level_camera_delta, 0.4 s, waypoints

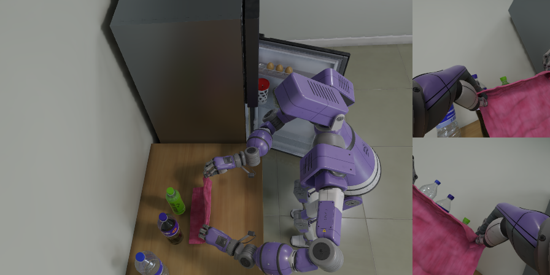R -159 1352 701, -79 59 -19, -57 -81 -14, 0, tips 14 39 125, 21 50 126, 9 53 127, -13 47 122. L -171 1354 454, -59 63 52, 66 74 -15, 0, tips 16 -39 125, 22 -50 126, 4 -45 124, -13 -47 122. Camera 2410, -10 83 56, 99 12 0

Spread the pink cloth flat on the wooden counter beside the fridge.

R551547496509488471500t508545474i497473485m495485491 L556549494497502494500t506457474i495527484m501512493r500499500
